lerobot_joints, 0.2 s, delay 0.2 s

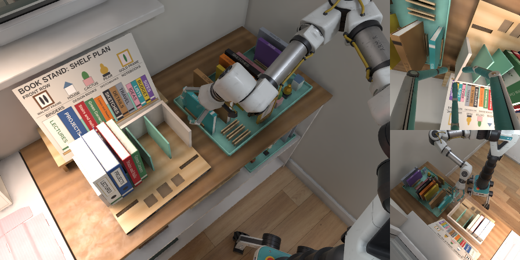R joints 104 68 -122 134 47 -74 31, 556 -323 205, 48 -18 -86, 65 73 21, 44, tips 0 -29 200, 25 14 200, -25 14 199. Torso joints 404. Base. Camera 350 214 1007, 18 -49 -85, -94 -34 0
{"j1.pos": 103.9, "j2.pos": 68.0, "j3.pos": -121.6, "j4.pos": 133.9, "j5.pos": 47.4, "j6.pos": -73.7, "j7.pos": 30.7, "grip.pos": 25, "thumb_x.pos": 0.0, "thumb_y.pos": -28.5, "thumb_z.pos": 199.9, "index_x.pos": 24.5, "index_y.pos": 14.2, "index_z.pos": 199.6, "middle_x.pos": -24.5, "middle_y.pos": 14.1, "middle_z.pos": 199.4, "t1.pos": 404.3, "forward.pos": 0.0, "left.pos": 0.0, "turn_left.pos": 0.0}

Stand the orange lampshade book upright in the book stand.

{"j1.pos": 108.9, "j2.pos": 79.3, "j3.pos": -117.6, "j4.pos": 124.3, "j5.pos": 65.8, "j6.pos": -70.8, "j7.pos": -0.8, "grip.pos": 25, "thumb_x.pos": 0.0, "thumb_y.pos": -28.7, "thumb_z.pos": 199.9, "index_x.pos": 24.9, "index_y.pos": 14.3, "index_z.pos": 199.7, "middle_x.pos": -24.7, "middle_y.pos": 14.4, "middle_z.pos": 199.4, "t1.pos": 404.3, "forward.pos": 0.0, "left.pos": -0.1, "turn_left.pos": 0.0}
